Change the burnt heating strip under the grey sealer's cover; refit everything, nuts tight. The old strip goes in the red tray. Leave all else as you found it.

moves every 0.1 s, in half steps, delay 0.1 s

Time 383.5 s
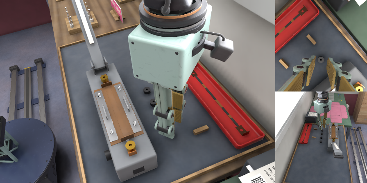C546 R506599321499600500451500413034e435424346

R500500500499500498500
hold
R500500500
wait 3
R500514500
R500526500
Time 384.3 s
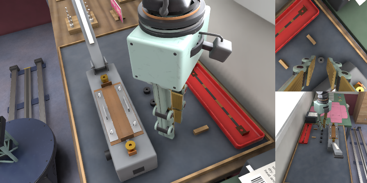C546 R506599321500600500451500413034e435424346

R500532500
R500524500
R500514500
hold
hold
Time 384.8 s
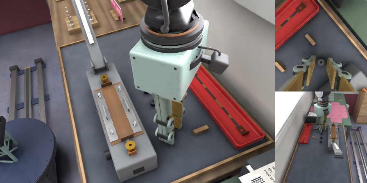C546 R506606321500600500451500413034e437428345

R500500500500500500466
R500500500
hold
hold
hold
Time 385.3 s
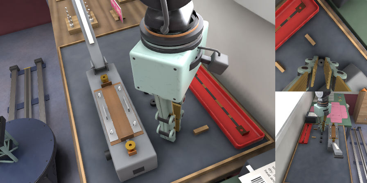C546 R506606321500600500451500413018e437428345

hold
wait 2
R500492500500498500500
R500482500500492500500
R500470500500472500500
R500466500500452500500
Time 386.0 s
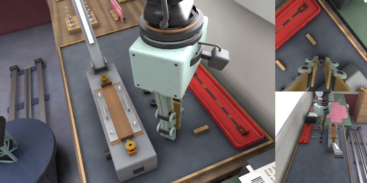C546 R506603321500600500455500411018e436427345

R500458500501436502500
R500454500501428502500
R500454500501426502500
R499456498500426500500
R495460499500426500500
